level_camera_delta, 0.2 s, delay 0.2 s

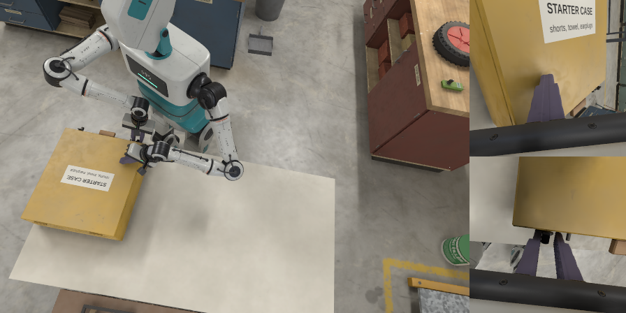R -327 1241 625, -22 97 -11, -97 -21 14, 22. L -357 1183 497, -71 69 11, -68 -72 11, 0. Base. Camera 1330, 10 90 41, 99 -11 0

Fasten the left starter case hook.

R495493501500500500499 L500510500500500497500 B500500500
